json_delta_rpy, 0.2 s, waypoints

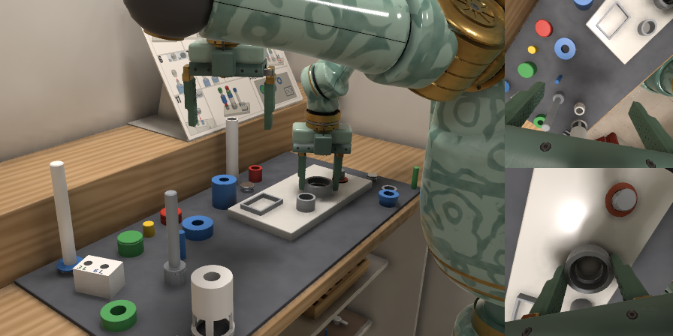R 391 61 49, 0 0 -100, -69 -73 0, 56. L 370 303 235, -1 -2 -100, -77 -64 2, 110. Base. Camera -264 810 483, 70 -61 -38, -66 -76 1

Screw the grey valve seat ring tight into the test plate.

{"right": {"position": {"x": -0.2, "y": 1.0, "z": 1.6}, "rotation": {"roll": 0.0, "pitch": 0.1, "yaw": 0.5}, "grip": 0.64}, "left": {"position": {"x": -0.3, "y": 0.2, "z": 0.0}}, "base": {"forward": 0.1, "left": 0.0, "turn_left": 0.0}}
